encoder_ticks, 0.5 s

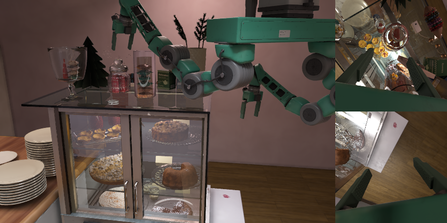R joints -6 -52 87 82 121 152 -63, 358 -180 628, 5 7 -100, 14 -99 -6, 104. L joints 22 68 48 20 124 149 -70, 620 463 1003, 39 7 -92, 18 -98 0, 80. Torso joints 627. Base. Camera -815 875 1081, 87 -41 -27, -43 -91 0
1975,1456,3044,2983,3421,3774,1332,104,2295,2817,2597,2279,3453,3748,1254,80,627,0,0,2048

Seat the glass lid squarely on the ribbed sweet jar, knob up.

1975,1456,3043,2984,3421,3773,1333,104,2298,2813,2620,2263,3439,3766,1236,80,627,0,0,2048
